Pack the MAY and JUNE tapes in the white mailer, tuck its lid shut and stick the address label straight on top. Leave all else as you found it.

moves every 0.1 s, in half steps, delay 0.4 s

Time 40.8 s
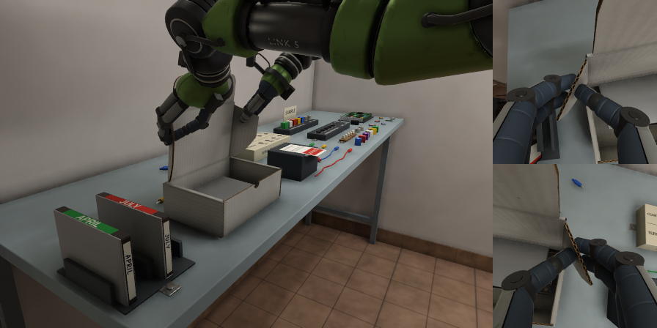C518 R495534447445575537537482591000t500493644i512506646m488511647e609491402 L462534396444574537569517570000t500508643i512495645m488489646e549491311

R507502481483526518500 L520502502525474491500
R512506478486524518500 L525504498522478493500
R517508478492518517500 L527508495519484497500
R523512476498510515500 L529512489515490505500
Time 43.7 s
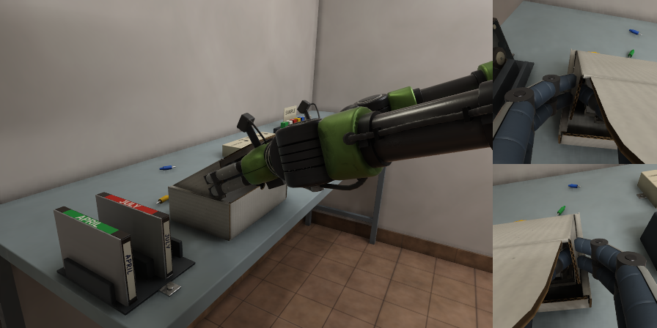C518 R511554432427547549557504582000t500492644i512507645m488508646e634489391 L482554388426547548553496585000t500509643i512494645m488492645e569490293

R483468511490502492500t500510495i500489496m500490496 L484468512497498488500
R486476509493502493500t500508497i500492497m500493497 L488476510496498490500t500494497i500509496m500504498
R493486504t500503499i500497499m500498499 Lt500498499i500503499m500501500
Rt500499500i500501499m500501500 L498492504t500501500i500499500m500499500
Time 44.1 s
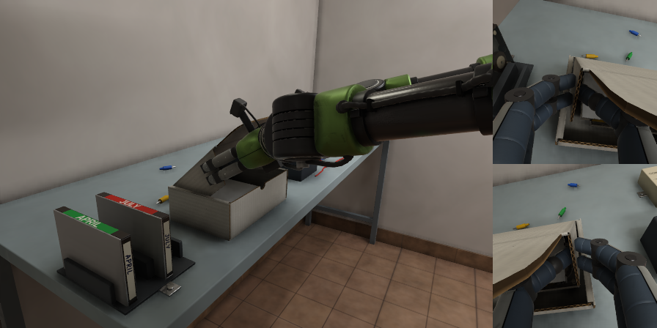C518 R509549433429553547559507581000t500492644i512507646m488508646e633489391 L480549390429553547551493586000t500509643i512494646m488492645e569490293

Rt500498499i500502499m500502500 Lt500502500i500498500m500498500
Rt500497500i500503500m500503500 Lt500503500i500497500m500497500
Rt500496500i500504500m500503500 Lt500504500i500497500m500497500
Rt500494501i500507500m500505500 Lt500502500i500497499
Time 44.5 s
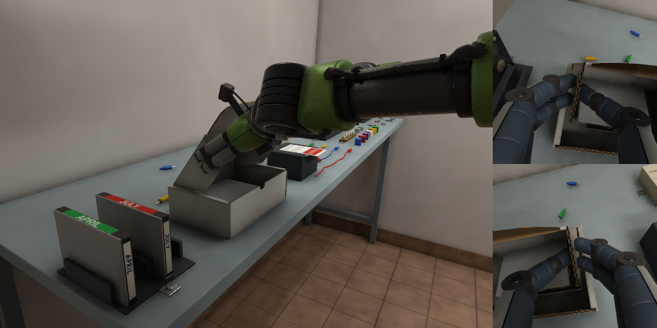C518 R507545435433559545560508579000t500492645i512507646m488508646e632490392 L478545391432558545549491587000t500509643i512494646m488492645e568490294

Ri500505500m500505500
Rt500496501
Ri500502501m500501500
R503496498t500496500i500503500m500502500 L505496497t500503501i500495501m500497500
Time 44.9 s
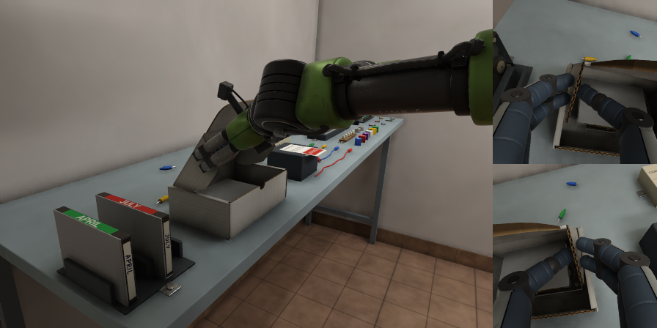C518 R506544435433559545560508579006t500489644i512510646m488513647e631490392 L478544392432558545549491586006t500512644i512490646m488488645e568490295

R514488491t500497500 L515488490t500505501i500494501m500495500
R525476484t500497500i500503500m500502500 L526478481t500506501i500494501m500494501
R539466476 L539466471t500504501i500496501m500497501
R547460470501498502500 L543460463
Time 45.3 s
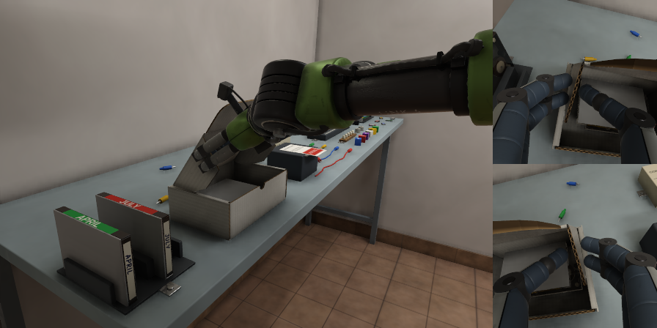C518 R506544435433559545560508579016t500484645i512515646m488517647e631490392 L478544392432558545550491586008t500513644i512488645m488487645e568490295

R549460465508492497500 L527464445498504494500
R543462459519484493500t500499500i500501500m500501500 L499474427496508486500t500499501i500501500m500501501
R536466449534468483500 L460490414494512475500t500497499i500503499m500502500
R533470439549454476500 L430504414491514468500t500498500i500503500
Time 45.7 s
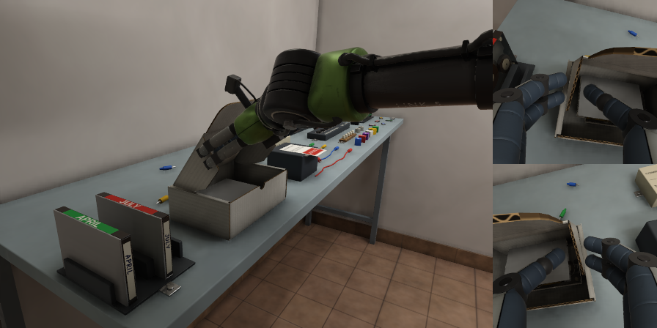C518 R510541432433559545560508579021t500480645i512518646m488519647e635489390 L482541389432558545550491586020t500518645i512482646m488482646e571489291

R533474432560446472500 L407512457490516461500t500497499i500503499m500502499
R532474430566442470500t500499500i500501500m500501500 L398516510488518455500t500494498i500505498m500505498
R524468433569442471500 L400516563487518456500t500501500i500500501m500500501
R513464438572442471500t500499500i500502500m500501500 L405514590488518458500t500498500i500502500m500502500
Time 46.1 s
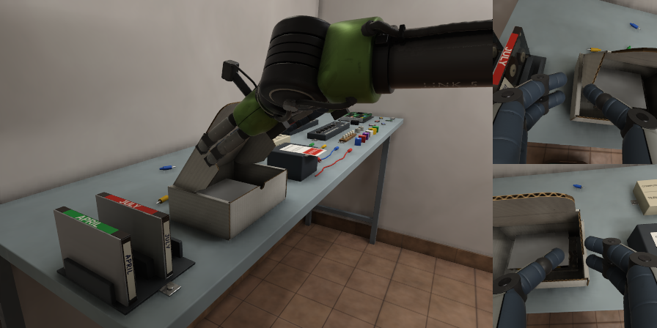C518 R518534424431557544551495586023t500480645i512519646m488519647e644486388 L481537377440565547553489584017t500517645i512483646m488483647e578488290

R494458449576448474500 L412514605487518461500t500500501i500500501m500500501
R474454459579452476500t500499500m500501500 L417512612490518461500t500498501i500504500m500504500
R450448473584460480500 L428516614489516464500t500497501m500504500
R429444481585468482500t500499500i500501500m500501500 L442518614491514468500t500497500i500504500m500504500
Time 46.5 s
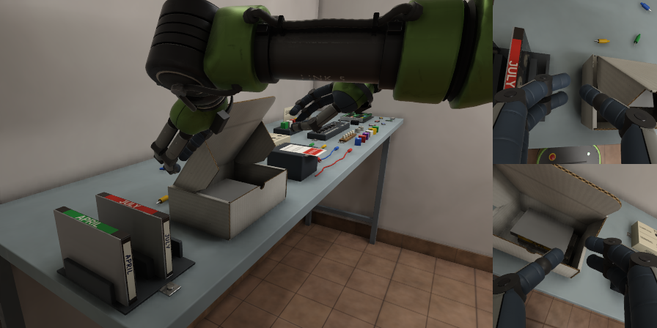C518 R522529413426553541517455588024t500479645i512520646m488520647e651484392 L466540379462580547558480579012t500515644i512486646m488485646e559491304

R422442485584478483500t500499500m500501500 L475524610493512474500t500496500i500505500m500504500
R428448486578488484500 L509530605495508482500t500495500m500504500
R440464495557494490500 L542536597i500505500m500504500
R453484504536498494500 L561538587t500496500i500504500m500505500
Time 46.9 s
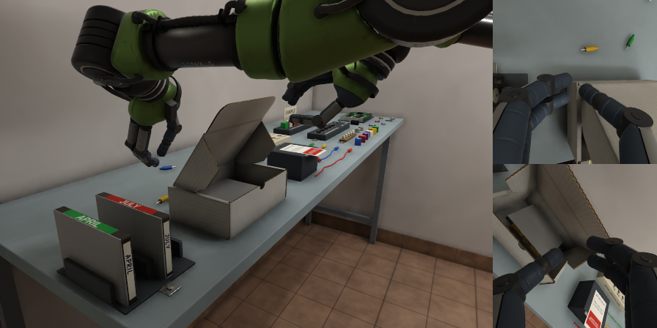C518 R517522406421544542487420558026t500478645i512521646m488521647e647486400 L452544398486588545560472575007t500513645i512489646m488488646e529486319

R472496508 L571538583t500499500i500501500m500502500
L570536581t500496499i500503499m500503499
L562532572t500492496i500506497m500506497
L550526556t500487493i500510495m500509495
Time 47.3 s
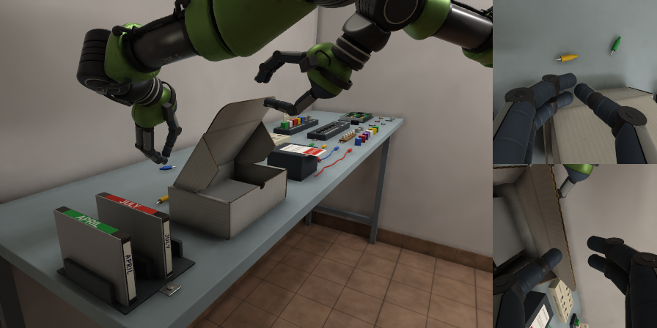C518 R504514405420531551476405520028t500477646i512522646m488522647e630490401 L453549415497591542560468573000t500508645i512494647m488492646e513476333

L531516535t500490495i500509496m500508497
Lt500497499i500503499m500502500
Lt500500501i500501500m500499501
hold
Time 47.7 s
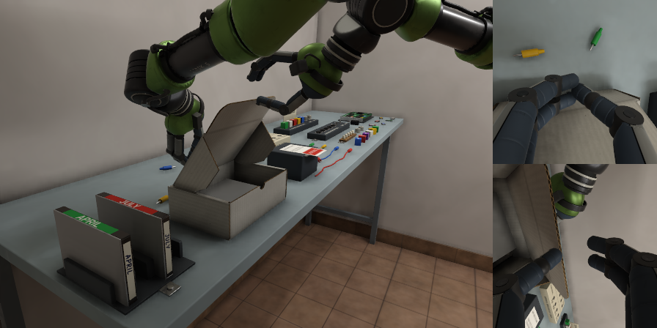C518 R502514406420529553476404516028t500477646i512522646m488522647e625491400 L464555428497591542560468573000t500504644i512496646m488495645e514474340

hold
Lm500501499
R501506502 L505504497
R499520506501498502500 L507514493
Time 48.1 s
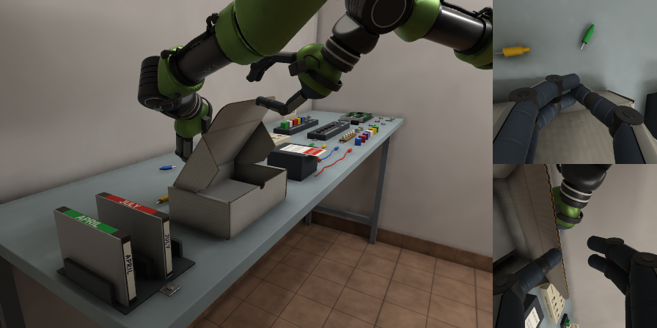C518 R502514406420529553476404516028t500477646i512522646m488522647e625491400 L467557432497591542560468573000t500504645i512496646m488495646e515472343

R495532508502498503500t500502500i500499500m500498500 L512520490m500501500
R492534510t500507498i500495499m500494499 L516518488502498499500
R488532510t500501500i500499500m500499500 L516512488
R485528510t500506498i500495499m500495499
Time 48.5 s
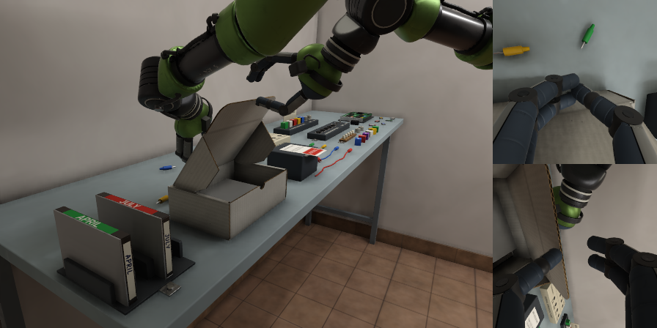C518 R502515407420529553476404516028t500477646i512522646m488522647e625491400 L467557432497590542560468573000t500504645i512496646m488495646e515472343

R488522507t500501501i500498501m500497500
R493514504t500503501i500496501m500496501
Rt500502501i500497500m500496500
Rt500504500i500495500m500495500
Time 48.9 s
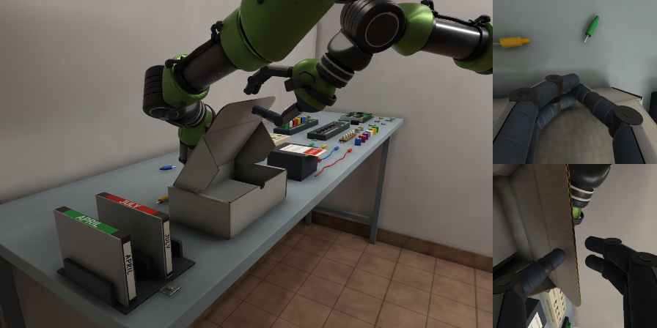C518 R500520408419527552477404515021t500481645i512519646m488519646e626491400 L469561430497590543559467573000t500504645i512496646m488495646e516474342

Rt500505500i500495500m500494500 Lt500498499
Rt500505500i500495500m500495500
Rt500504500i500495500m500495500
Rt500505500i500495500m500499500
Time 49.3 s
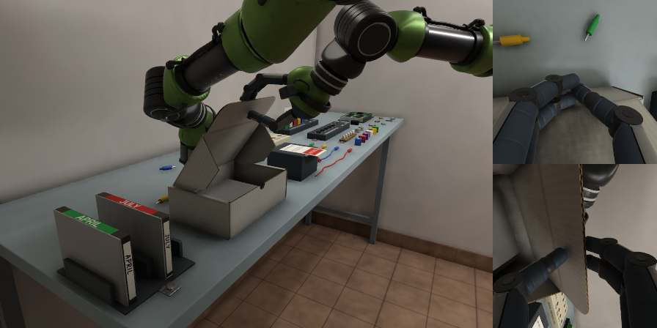C518 R498523409419527552477404515015t500484645i512516647m488515647e624491399 L469561430497590543559467573000t500504645i512496646m488495646e516474342

Rt500501500i500495500
Rt500504498i500497498m500495498
Rt500510495i500492496m500490496
Rt500516492i500488494m500485494
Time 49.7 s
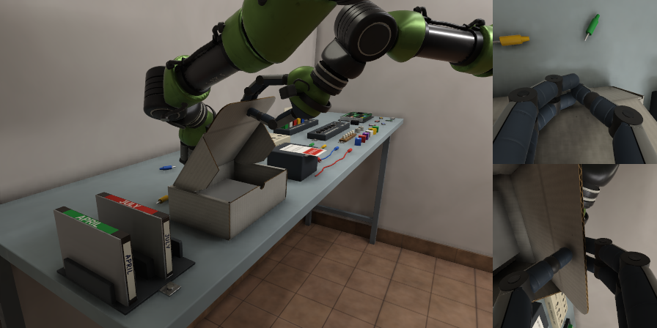C518 R498523409419527552477404515005t500489645i512511647m488510647e624491399 L469561430497590543559467573000t500504645i512496646m488495646e516474342

R503502498506500510500i500488494
R507506496517502527500m500487494
R510512494526500541500
R514518491531500549500i500488495
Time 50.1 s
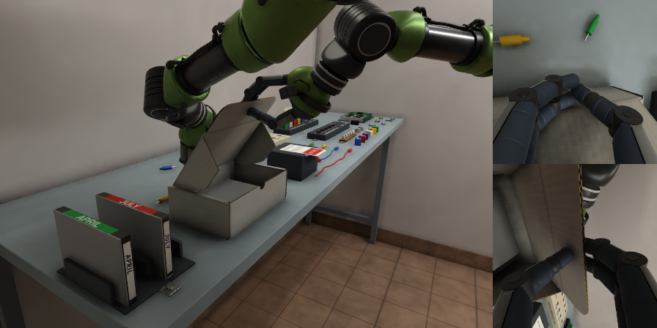C518 R498523409419528552477404515001t500490645i512509646m488509647e624491399 L469561430497590543559467573000t500504645i512496646m488495646e516474342

R515522490533498552500
R517528489535498551500
R514530489535498551500
R512530490535498551500t500513494i500485493m500484492
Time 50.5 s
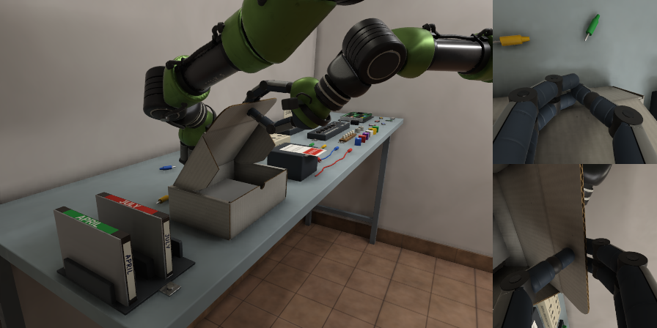C518 R499524409417510555491401505001t500491644i512509646m488509647e626491400 L469561430497590543559467573000t500504645i512496646m488495646e516474342

R511530491532498551500
R507530493529498546500
R505530492523498537500
R503528493517498527500
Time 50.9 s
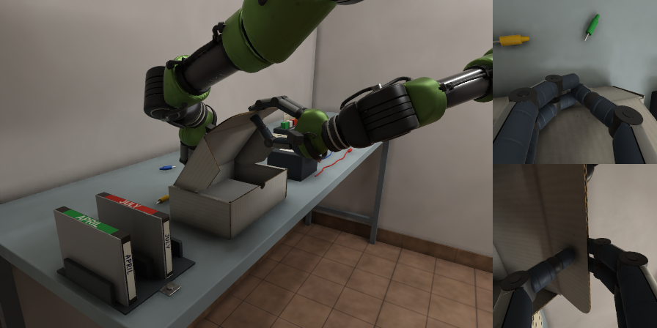C518 R501528408419476553520403486001t500492644i512510647m488510647e626491401 L469561430497590543559467573000t500504645i512496646m488495646e516474342

R502528496
R501528497498500501500
R500528500488500484500 L502494499
R497526502478502469500t500510496m500484493 L502484499
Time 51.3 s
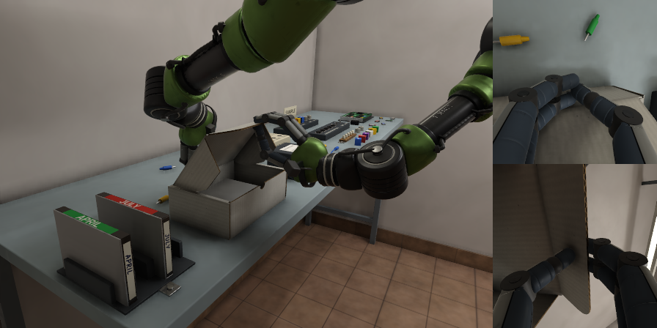C518 R503533407428449547542414471001t500492644i512510647m488510647e615491397 L469561430497590543559467573000t500504645i512496646m488495646e516474342

R498526504472500456500t500505498i500493497m500492497 L506474494498500497500
R501528502468500449500t500500499i500501501m500501501 L513470483492500491500
R501528502465500449500t500499500i500503501m500503501 L522468475491500489500
R498528501467500452500t500498499i500504500m500504500 L526468474494500490500
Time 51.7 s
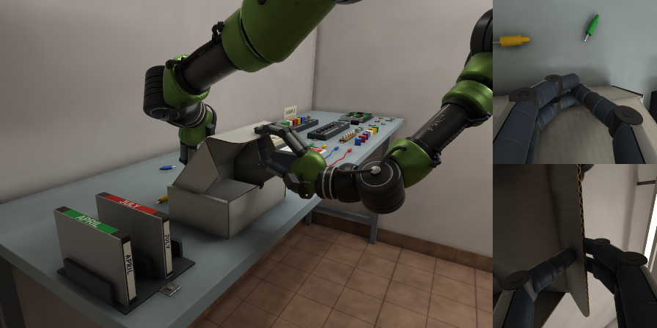C518 R503538406427450547542413473000t500494643i512509646m488509646e609491395 L469560430497590543560467573000t500504645i512496646m488495646e516474342

R497524502469500454500t500499500i500500499m500499499 L528470477
R497518502467498452500t500498500i500500499m500499499 L526476481
R498514501466498450500t500491501i500506500m500507500 L524482485
R502514499465498449500t500488501i500507500m500507499 L519490488
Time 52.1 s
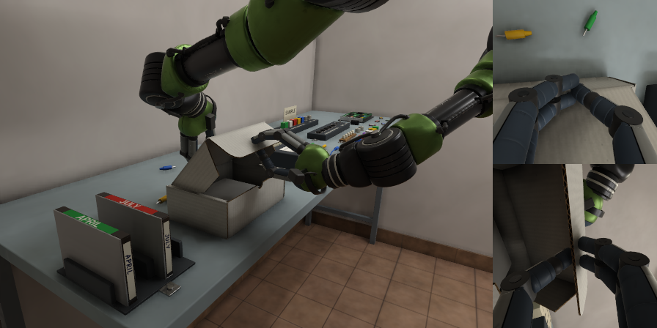C518 R502543407418480554516402489003t500492643i512512647m488512648e619491399 L471555427501592540558467574000t500504645i512496646m488495646e519477339

R502516496465500449500t500488500i500506499m500506498 L514498491
R506514494465500451500t500491500i500506499m500506498 L512504493
R508512490467500455500t500496500i500506499m500506499
R509512492473498460500i500505500m500502500 L511506495
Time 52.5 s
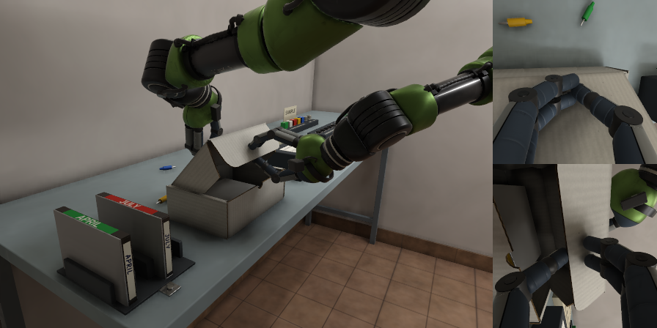C518 R502547407417512555490401506017t500484645i512519647m488519647e623491400 L474551425502592540557466575000t500504645i512496646m488495646e524480334

R506510491479498471500i500504501m500500501
R504506495487498482500 L510504496
Rm500499502
Ri500502501
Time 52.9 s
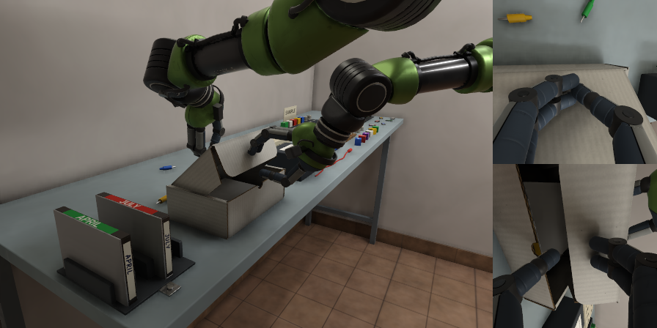C518 R503550406425543550464410523033t500475645i512525645m488525645e622491399 L475551424502592540557466575000t500504645i512496646m488496646e526482333

Ri500501501
Ri500500501
Ri500500502m500500501 L503502498
hold
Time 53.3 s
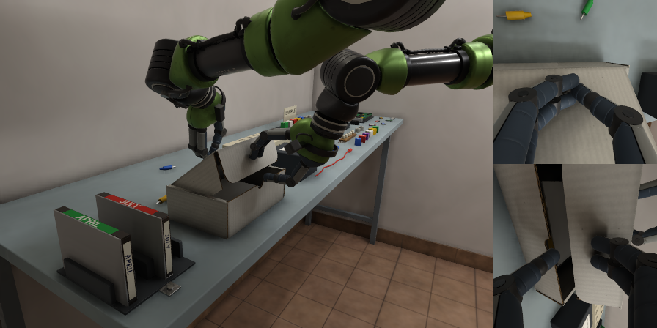C518 R505552406429554546455416529034t500475645i512526646m488524646e620491398 L476551424502592540558466575000t500504645i512496646m488495646e526482333

R497498499495500496500i500500501 L502506499
R496502500494500494500i500500501 L503508501
R496510500496500493500 L504510500
R499522498i500500501m500501500 L506512498
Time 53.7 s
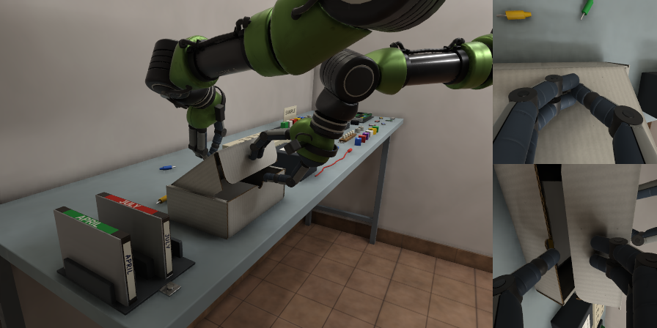C518 R504552406430554546455416529033t500475645i512525647m488523647e620491398 L476551424502592540558466575000t500504645i512496646m488495646e526482333

R502526496 L508512497
R504528495m500502500 L508512497
R504526495 L508510497
R506526494m500503500 L508510497
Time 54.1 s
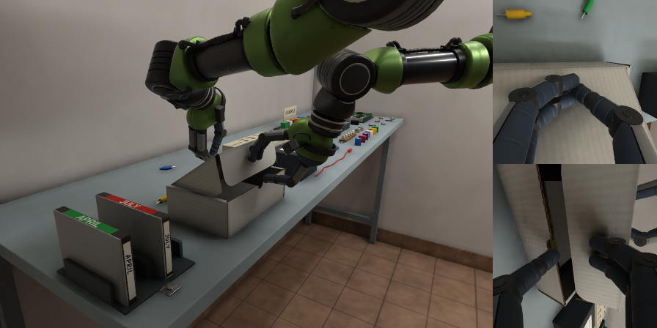C518 R504553406431557546453418531032t500475645i512524647m488523647e618491398 L476552424503592540557466575000t500504645i512496646m488496645e526482333

R506522494i500503500 L508510497
R507516493 L508512497
R516500488m500502500 L510514496
R530486488497496499500t500499500i500501500m500501500 L511520495
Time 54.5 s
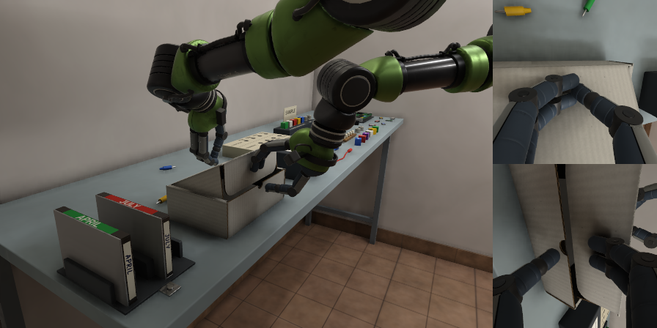C518 R505558405432557546452418531031t500475645i512523647m488523647e618491398 L477553423503592540557466575000t500504645i512496646m488496645e526482333

R550478516492486495500t500503500i500498500m500498500 L511524495
R569478553487474491500t500506499i500493499m500494499 L511526495
R580484589484468489500t500511497i500490497m500490498 L510524496
R581490607481466493500t500501500i500499500m500499500 L510518496
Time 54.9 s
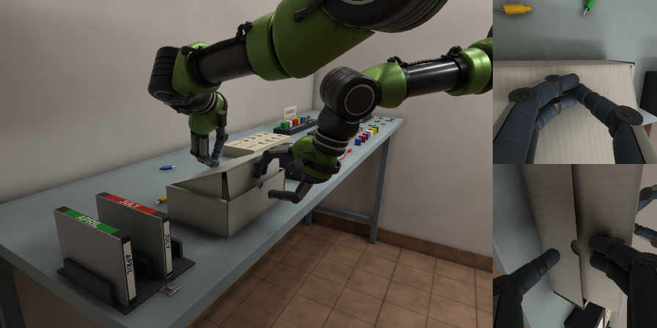C518 R507560404432557546452418531032t500475645i512523647m488524646e618491398 L477554423502592540558466574000t500505645i512496646m488497645e526482332

R576494610480470498500i500503501m500502501 L515498493
R573498608482472505500t500496502m500503501 L519476488
R570500605483476511500i500502501 L534466479
R573502601486480516500 L545464470
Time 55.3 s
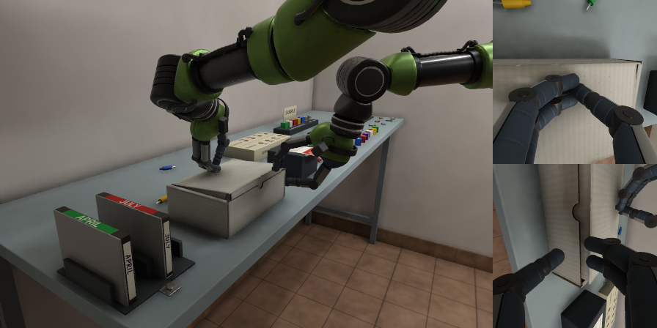C518 R518557413429563532444423529019t500482644i512517645m488518645e630490398 L478557422503592540557466575000t500505645i512496646m488497645e526482333

R573504601488482522500t500503499i500496499m500498499 L558480461
R576506601491484527500t500501500i500498500m500499500 L558496461
R578510605495482534500t500503499i500497499m500498500 L547516470
R580512608500482538500t500501501i500499500m500499501 L530532481
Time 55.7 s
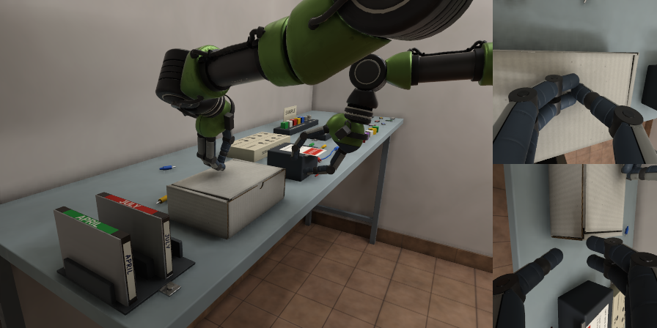C518 R530557431424564512441425529026t500478645i512521647m488521646e635489389 L481554420503592539557466575000t500505645i512496646m488495646e530484330

R582514616505478546500t500504499i500497499m500498500 L517538489
R585514617510476550500t500500501i500500501m500499500 L508536495
R576510601514476545500
R562506577513482536500 L503508498
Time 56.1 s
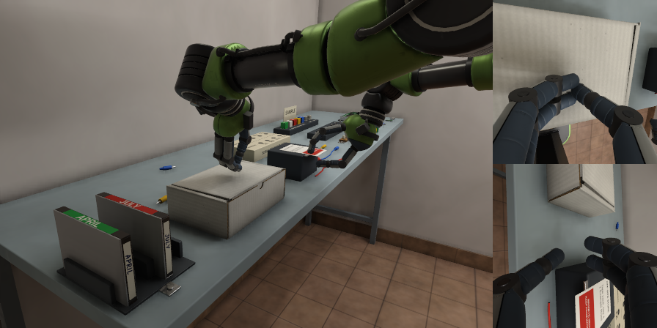C518 R542558448414551500451417528022t500480645i512519646m488519646e627489383 L490554414502592539557466575000t500505645i512496646m488495646e539488322

R538502545511488521500 L501484494
L493462493496500498500
L464444480486500492500
L432438467474500485500
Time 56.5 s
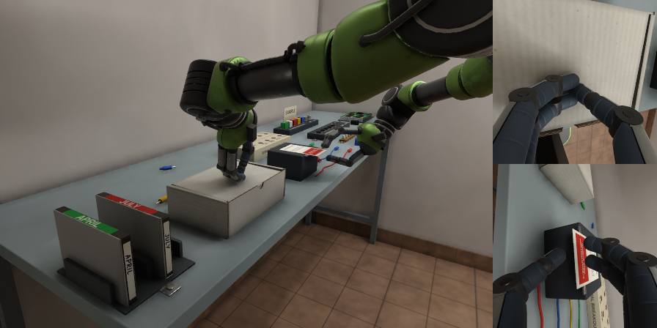C518 R554560466404526490472406518020t500481646i512518647m488518646e617491396 L491559414503592540557466575000t500505645i512496646m488497645e540488321

L410444455467500481500
L403450450465498477500
L416460456469498481500
L435468465474498485500
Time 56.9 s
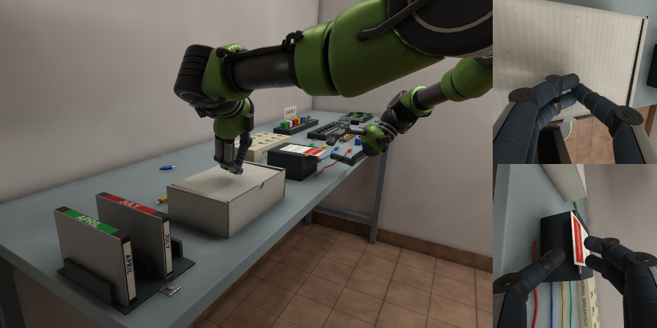C518 R558560470403520487479403514021t500480646i512519647m488518646e616491404 L489553412505593536557468576000t500505645i512496646m488496646e539488321

L465480477
hold
R503498498 L497494495497500499500
hold
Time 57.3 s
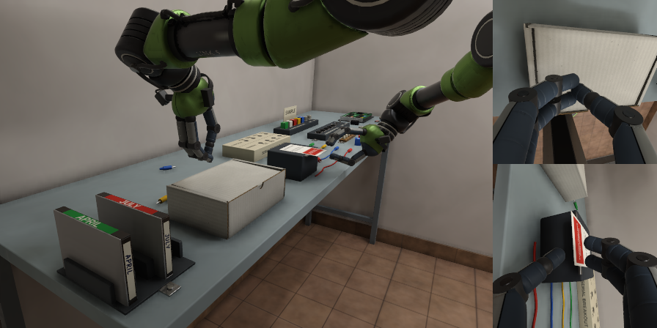C518 R558560470403520487478403514021t500480646i512519647m488518646e616491404 L474545405516597518553476581000t500504645i512496646m488496646e526483328

hold
hold
hold
R484504493t500501499i500498499
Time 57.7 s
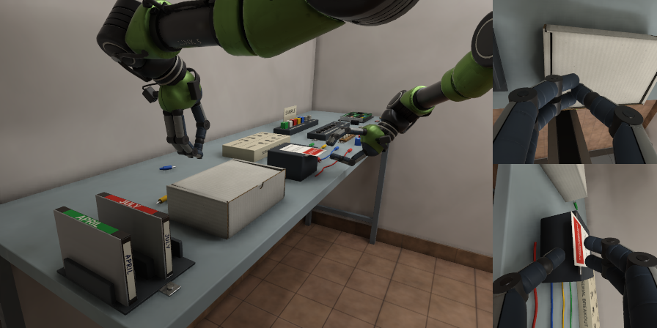C518 R558560470403520487478403514021t500480646i512519647m488518646e616491404 L471543402518597513552479583000t500504645i512496646m488496646e521481331

R470508490498500501500
R459508488t500504499i500496499m500498500
R460504490t500503500i500498500m500497500
R462500493t500501500i500499500m500499500
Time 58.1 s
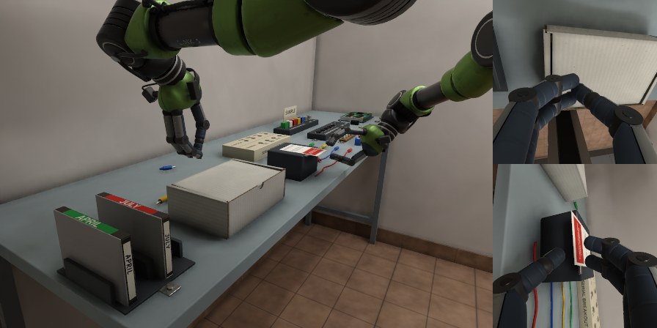C518 R558560470403520487478403514021t500480646i512519647m488518646e616491404 L470544403518597513552479583000t500504645i512496646m488496646e521480331

R468500494t500504499i500496499m500496499
R478498495t500501500i500499500m500499500
Rt500503499i500497499m500497499
Rt500498501i500501501m500501501
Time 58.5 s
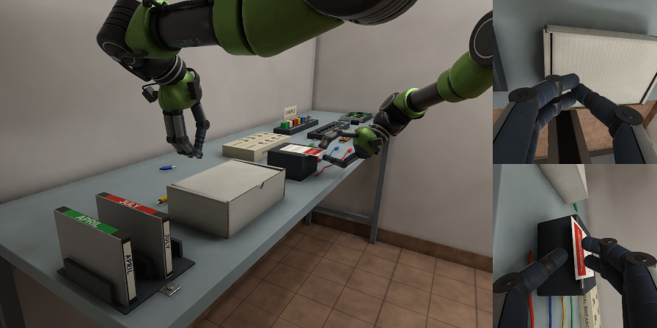C518 R551562469403520487478403515015t500484645i512516646m488517646e615491405 L470543403518597513552479583000t500504645i512496646m488496646e521480331

Rt500502501i500497501m500497501
Rt500502501i500497501m500497501
Rt500504500i500495500m500495500
Rt500505500i500494500m500494500
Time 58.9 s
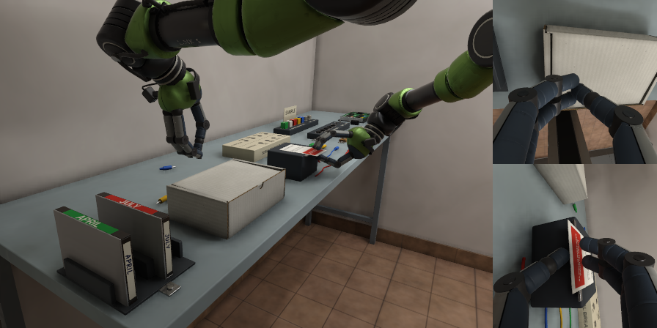C518 R548562468403520487478403515011t500485644i512513646m488514646e615491405 L470544403518597513552479583000t500504645i512496646m488496646e521480331

Rt500505500i500494500m500494500
Rt500504500i500495500m500495500
Rt500505500m500499499
R501500497t500502499i500498499m500496498
Rt500505497i500496497m500494497
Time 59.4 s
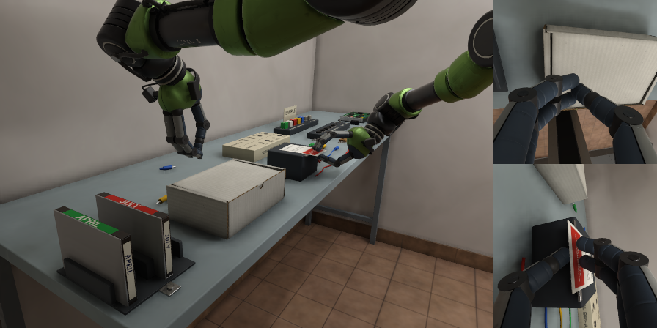C518 R548562468403520487478403515005t500488645i512510647m488511647e615491405 L470544403518597513552479583000t500504645i512496646m488496646e521480331

R499498498500498500500t500507495i500493496m500491496
R501494497t500507496i500494497
R502492499t500507497m500492497
R503490498
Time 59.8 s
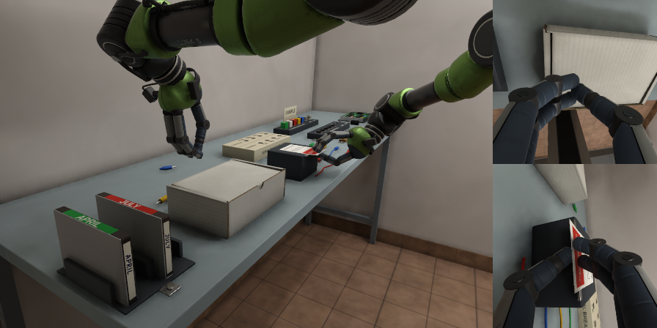C518 R548562468403520487479403515000t500492646i512506647m488509647e615491405 L471543403518597513552479583000t500504645i512496646m488496646e521480331

R503490498
R503490498m500494498
R503490498
R503490498i500494497m500496498
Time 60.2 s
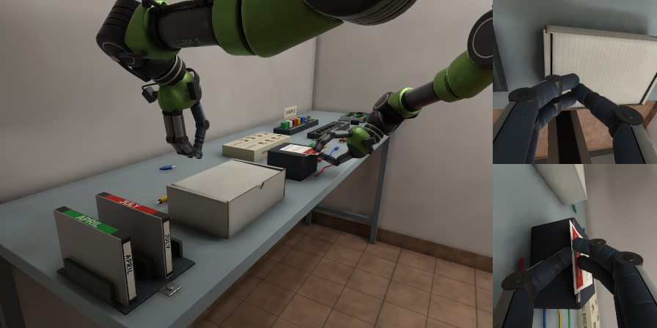C518 R547561468403520486478403515000t500492644i512505646m488508646e615491405 L470544403518597513552479583000t500504645i512496646m488496646e521480331

R503490498i500494498m500496499
R503490498m500495498
R503490498
R502492499t500504498i500496498m500497498
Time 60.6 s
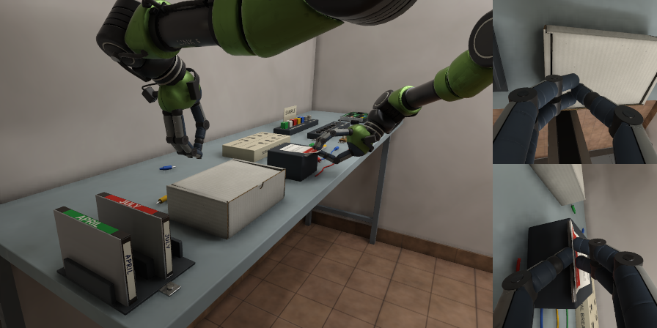C518 R547560468403520486478403515000t500492645i512505646m488506646e615491404 L470544403518597513552479583000t500504645i512496646m488496646e521480331

Rm500497499
R499496498
Rt500504499
hold
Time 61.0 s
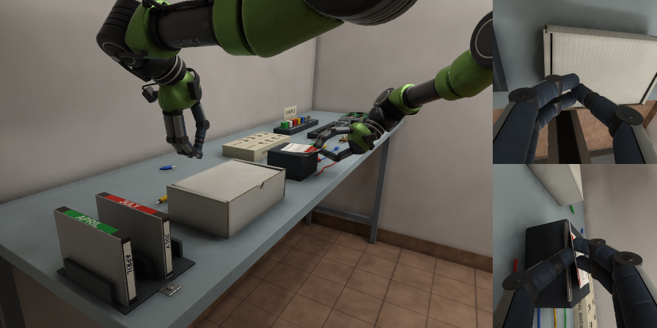C518 R548558468403520486478403515000t500493644i512505646m488507646e615491403 L470543403518597513552479583000t500504645i512496646m488496646e521480331

hold
hold
R506476494
R504456488
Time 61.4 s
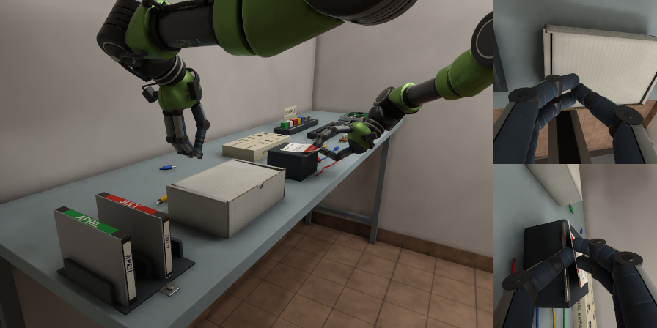C518 R548558468403520486478403515000t500492644i512505646m488507647e615491403 L470544403518597513552479583000t500504645i512496646m488496646e521480331

R484444467494500494500
R454446442488498489500
R423454419483496485500
R403462405479494482500
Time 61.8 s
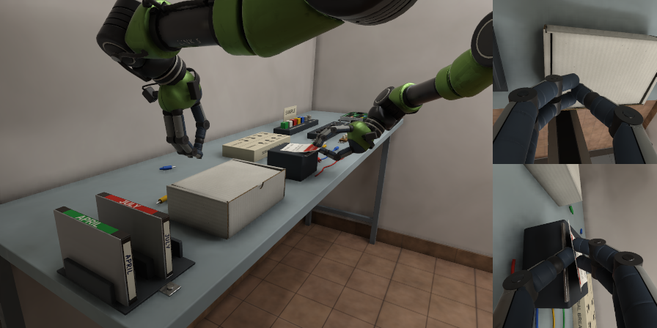C518 R548557468403520486478403515000t500492645i512505646m488507647e615491403 L470544403518597513552479583000t500504645i512496646m488496646e521480331

R392468400480494479500t500505498i500495498m500495498
R389470399482494478500
R390472397483496477500t500506497i500494497m500494497
R390472397485496476500
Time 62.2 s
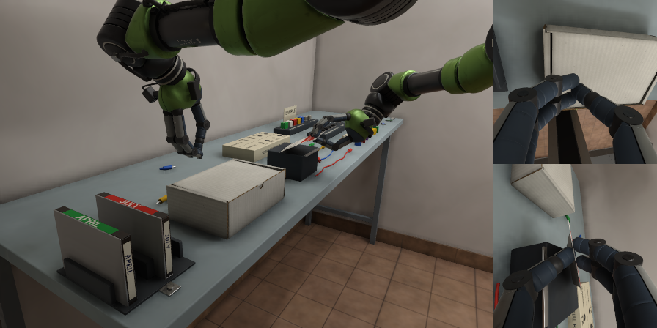C518 R542548461404524484473406519000t500492645i512505646m488507647e617491395 L471543403518597513552479583000t500504645i512496646m488496646e521480331

R389472395488498477500t500507497i500493497
R387472396490500476500
R390472397491502478500
R394472403493504478500
